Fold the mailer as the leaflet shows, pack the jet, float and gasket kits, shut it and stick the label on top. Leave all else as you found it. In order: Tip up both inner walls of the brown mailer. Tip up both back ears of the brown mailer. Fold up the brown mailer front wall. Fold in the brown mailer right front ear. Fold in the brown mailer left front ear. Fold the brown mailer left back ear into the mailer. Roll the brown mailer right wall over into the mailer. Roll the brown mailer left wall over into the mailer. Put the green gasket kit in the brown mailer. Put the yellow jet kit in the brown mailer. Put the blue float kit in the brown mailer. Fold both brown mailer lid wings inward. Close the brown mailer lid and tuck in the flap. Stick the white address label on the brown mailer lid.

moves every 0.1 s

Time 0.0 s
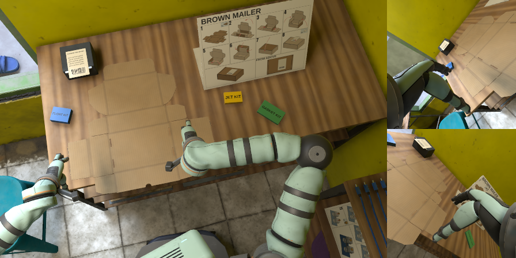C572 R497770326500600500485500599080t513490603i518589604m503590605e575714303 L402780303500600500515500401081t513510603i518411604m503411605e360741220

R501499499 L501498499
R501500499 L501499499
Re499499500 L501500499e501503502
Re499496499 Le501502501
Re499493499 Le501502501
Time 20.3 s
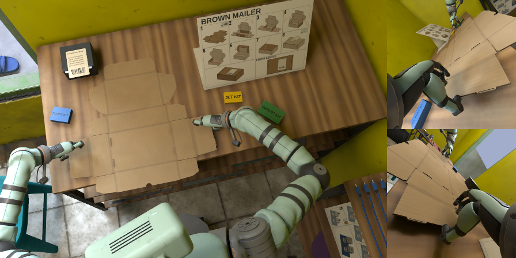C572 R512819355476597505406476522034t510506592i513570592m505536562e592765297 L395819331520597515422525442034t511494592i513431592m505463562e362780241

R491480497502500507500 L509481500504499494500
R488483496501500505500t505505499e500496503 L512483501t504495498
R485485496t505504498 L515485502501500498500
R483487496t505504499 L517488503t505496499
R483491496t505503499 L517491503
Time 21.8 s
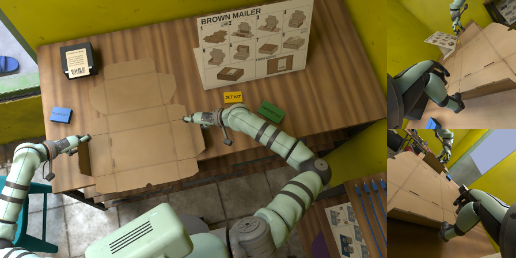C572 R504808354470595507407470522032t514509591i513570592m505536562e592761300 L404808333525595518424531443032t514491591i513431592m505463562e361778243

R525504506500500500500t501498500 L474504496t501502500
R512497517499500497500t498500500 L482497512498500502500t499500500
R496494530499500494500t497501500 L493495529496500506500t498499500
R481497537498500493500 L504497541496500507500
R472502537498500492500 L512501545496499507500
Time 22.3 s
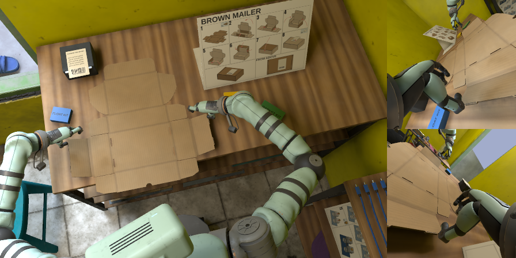C572 R506808366477597504405476522032t513508591i513570592m505536562e585761306 L397808343519597514422524442032t513491591i513431592m505463562e363775254

R468509529499501492500 L518509538496499507500
R468515518499501492500 L523516528496500507500
R473517508499500492500 L522517518496500507500
R480516502499500492500 L518515510496500507500
R489509499 L511508504
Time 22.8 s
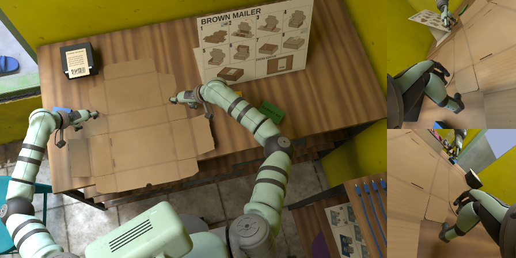C572 R492817376492600501403492522032t513509591i513570592m505536562e565762318 L406817358507600504420508441032t513491591i513431592m505463562e373774272

L504502500
hold
hold
R500509499e495502501 L500508498500499500500
R500518499501500499500e492507500 L500517498
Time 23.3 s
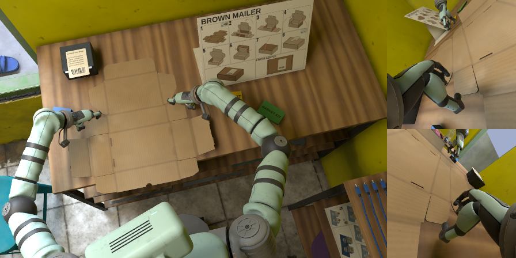C572 R491820375493600501403493523032t513509591i513570592m505536562e564763318 L407819358506600504420507440032t513491591i513431592m505463562e374775272

R500516499 L501516499
R500510499 L501510499
R499505498 L502505499
R498502498 L503503499
R496501498 L504500500
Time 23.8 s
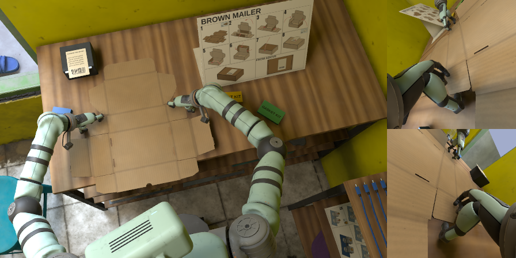C572 R490826375494600502403493522032t513509591i513570592m505536562e562766318 L408826358506600504420507440032t513491591i513431592m505463562e377777272

R495499498 L505499500
R495499498 L505498500
R496498499500501501500 L505497500
R497492499501501504500t501501500 L504492500503500497500
R497486498502500508500 L503486500505500493500
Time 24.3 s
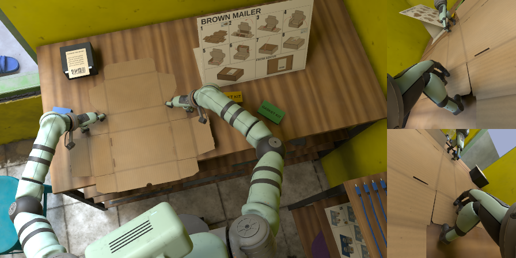C572 R488825375491600503403491523034t511507592i513570592m505536562e562766317 L410825359507600506420509440034t511493592i513431592m505463562e377778272

R497482497503500511500t502503499 L503482499507500491500
R496480496503500513500 L505480498508500490500t502497499
R494479496503500514500t503504498 L507478499508500489500
R492479497503500513500t504504498 L509479500507500489500t503496499
R488481497502500508500t505505498 L513482501505499493500t504496499
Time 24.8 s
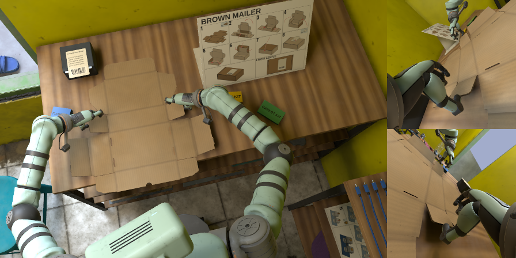C572 R486814375470595508407469522032t511508591i513570592m505536562e568769314 L412814359525595519424531443033t511492591i513431592m505463562e375780267

R484484496 L516485502t504496499
R482488496 L518488503t504497499
R484492496t503500500 L516492503
R500502499 L501502499500500499500
R517513502500500501500t502497501 L483513496t503501500
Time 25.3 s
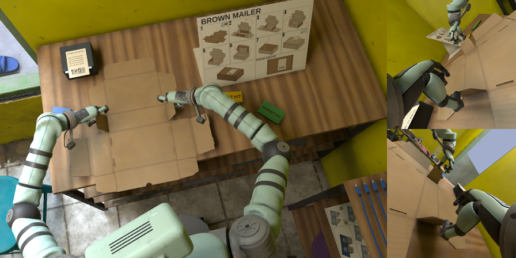C572 R481809374468594508408467521028t514512590i513570592m505536562e567767315 L417809360526594521425533443028t513488590i513431592m505463562e375779268

R527523504 L474523494t502502500
R528527504t501497501 L473526493t502503501
R519517502t500498500 L482516495
Rt498499500 Lt498502501
L499499498
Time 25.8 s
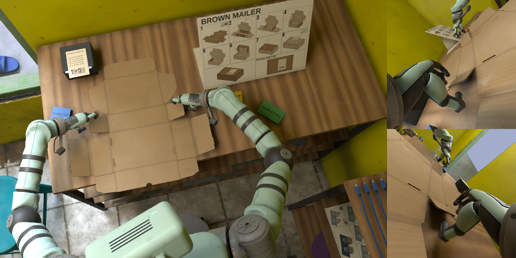C572 R491818376467594508408466521031t514509591i513570592m505536562e569773311 L407818358527594521425534443031t515491591i513431592m505463562e375782265

hold
R500500499t499500500 L501500499
R499508499 L503507500500501500500t499500500
R496514499e490506501 L505514501
R489510498e489504503 L511511502
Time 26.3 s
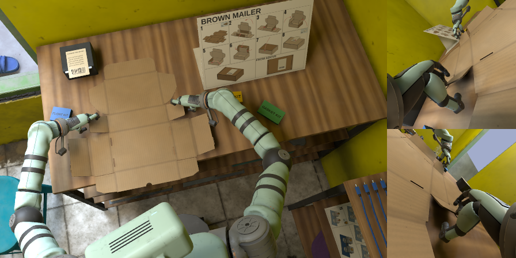C572 R490822376467594508408466521032t513509591i513570592m505536562e567774311 L408822358527594520425534444032t513491591i513431592m505463562e377783266

R485502496e490502504 L516503502
R487495496e494499504 L513495501
R491489497500500501500 L509489500
R493483497 L508484500
R492480497500500500500 L509480501
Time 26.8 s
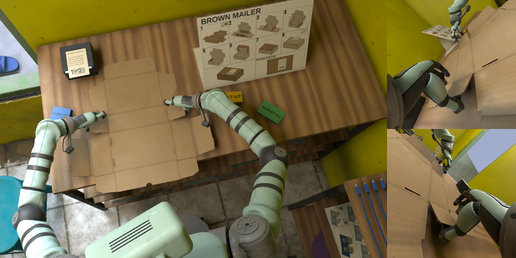C572 R484819374466594508409465522032t513509591i513570592m505536562e566773312 L414819360527594520425534444032t513491591i513431592m505463562e378783267

R490481497499500500500 L511480501
R487482497499501500500 L513482502499500499500
R484484497498506499500 L516485504497495499500
R482487498496511498500 L518488505496489500500
R480491498495514496500 L519491506494486502500
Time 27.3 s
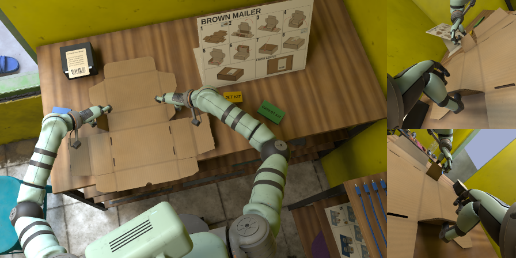C572 R476811374469595507410468531032t513509591i513570592m505536562e565766316 L422811362526595519430532436032t512491591i513431592m505463562e377780270

R479495499494515495500 L519494506493484503500t500500499
R480499499493515495500 L519499506492484503500
R481502498493515495500 L519503506492485502500
R482506498493516495500 L518506506492485501500
R483509499493516496500t501500500 L517508505493484501500
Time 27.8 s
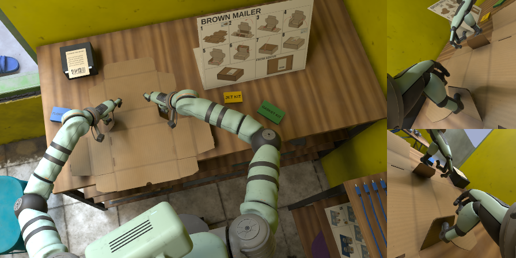C572 R466812373480598502421483559032t512509591i513570592m505536562e555759322 L431812366518598510451518415032t512491591i513431592m505463562e381778276

R485511499495516499500 L515510504495484499500
R487512498498515501500e484511498 L513512503498486498500t501500500
R490514498499509501500 L510514502499491498500
R491515497500503501500 L509515501
R493514497 L507514500
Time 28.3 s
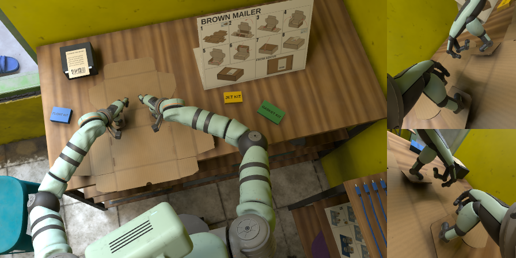C572 R459820373481598501434486574032t513509591i513570592m505536562e547765321 L438820368518598508469514406032t513491591i513431592m505463562e388782277

R497511498 L505512500
R499506498
R500502499 L500502499
R504493501 L497493499
R508482501500499500500 L492482498500501501500
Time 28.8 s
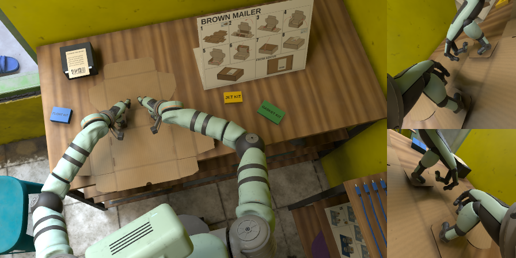C572 R458822372481598501434486574031t513509591i513570592m505536562e546766321 L438822368518598508469514406031t513491591i513431592m505463562e389783277

R513475501501493499500 L488475496501507502500t500501501
R517476499502486498500 L485476493502515502500
R520481498503481498500 L482480491502519503500t500501500
R523486499503479498500 L479486491502521504500
R526493500503479498500 L477493491503521503500
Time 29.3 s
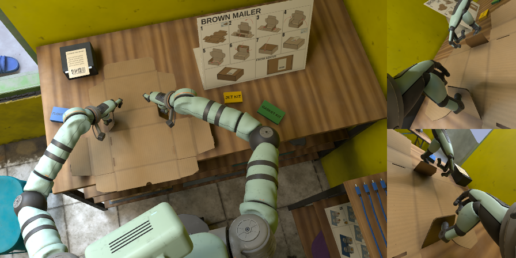C572 R468812373484599501416486553032t513509591i513570592m505536562e556756323 L429812365514599507444514418032t513492591i513431592m505463562e380775277

R525496498504481498500 L478496490502520503500
R514486488503492499500 L490488490500515504500
R501475475502503500500 L506477488499509504500t500499500
R495478459502508501500 L522487476498506504500
R493487447501509501500 L533505466498505504500
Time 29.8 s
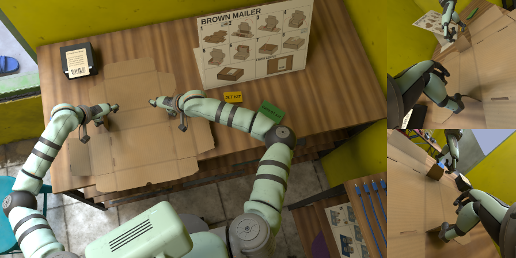C572 R474805363485599505412484544032t513509591i513570592m505536562e567751321 L428806357509600504425509435032t513491591i513431592m505463562e375771276

R491494443501510501500 L535521465498506504500
R491499444501510501500 L531533470498506504500
R491502445501509502500 L522537479498506504500
R490504445501510502500 L513535488498506504500
R490507444502510501500 L506527494498505504500
